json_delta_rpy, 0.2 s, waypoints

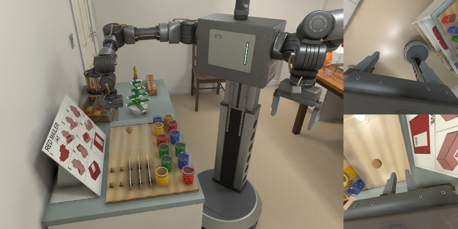R 499 -425 130, 0 -1 -100, 68 -74 0, 24. L 408 352 358, 0 0 -100, -19 -98 0, 110. Base. Camera 1195 443 801, -69 -50 -52, -58 81 -1

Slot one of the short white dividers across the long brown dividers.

{"right": {"position": {"x": 33.6, "y": 51.9, "z": 0.2}, "rotation": {"roll": 0.3, "pitch": -0.2, "yaw": 0.7}}, "left": {"position": {"x": -0.1, "y": -0.5, "z": 0.3}}}
